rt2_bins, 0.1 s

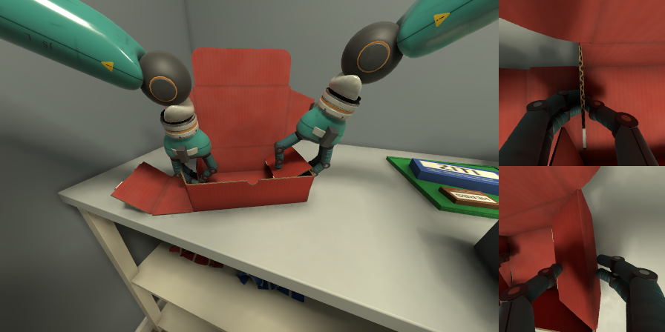R 544 -105 879, 29 27 -92, 6 -96 -27, 50, tips 0 -37 145, 12 29 146, -12 29 147. L 552 126 843, 34 1 -94, 5 -100 1, 0, tips 0 7 144, 12 -7 144, -12 -6 146. Base. Head 0 28. Camera 198 0 1066, 88 0 -47, 0 -100 0

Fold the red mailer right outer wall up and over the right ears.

0 126 127 129 124 132 118 100 128 119 128 128 136 128 128 136 128 128 128 128 128 128 128 254 128 128 128 128 128 128 128 128 128 128 128 128 128 128
